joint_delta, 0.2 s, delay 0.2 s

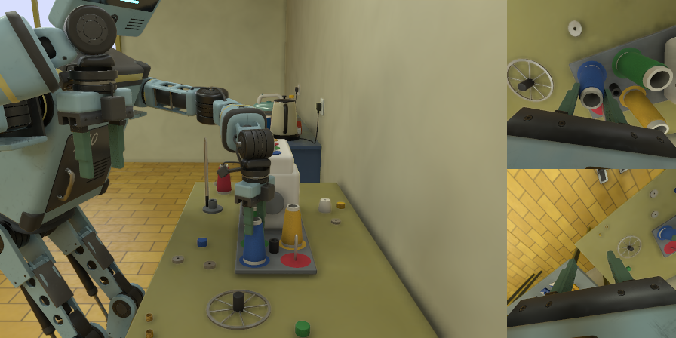R joints 121 75 -70 114 -78 112 -128, 402 -404 343, 0 0 -100, 19 98 0, 56. L joints 110 -8 -100 48 -87 79 -141, 574 -62 111, 0 0 -100, 30 95 0, 42. Torso joints 416. Base. Camera 798 -966 517, -24 93 -27, 97 25 0

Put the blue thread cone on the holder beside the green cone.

L499501499502499498501514
